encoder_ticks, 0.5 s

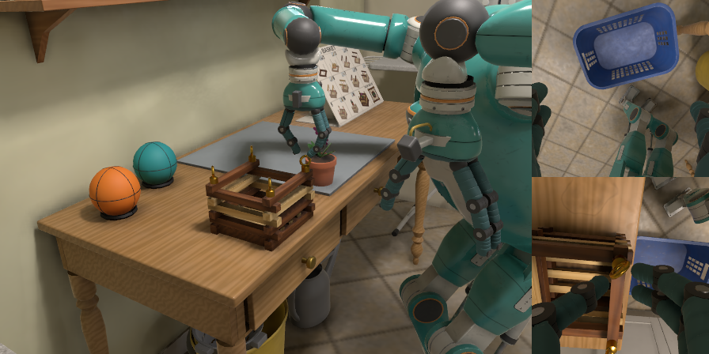R joints 119 45 -76 110 100 -88 -60, 414 -11 173, 0 0 -100, -87 49 0, 20, tips 0 -19 145, 12 18 146, -12 18 146. L joints 121 128 -86 131 -71 92 -27, 310 424 219, 0 0 -100, 56 -83 1, 126, tips 0 75 145, 12 -74 147, -12 -74 147. Torso joints 399. Base. Camera 551 946 514, -5 -92 -39, -100 7 -5
3404,2561,1182,3302,3189,1046,1370,20,0,-19,145,12,18,146,-12,18,146,3421,3501,1067,3536,1240,3091,1742,126,0,75,145,12,-74,147,-12,-74,147,399,0,0,2048

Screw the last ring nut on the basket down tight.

3367,2548,1228,3309,3165,1009,603,20,0,-19,145,12,18,147,-12,18,147,3419,3501,1065,3537,1239,3089,1742,126,0,75,145,12,-74,147,-12,-74,147,399,0,0,2048
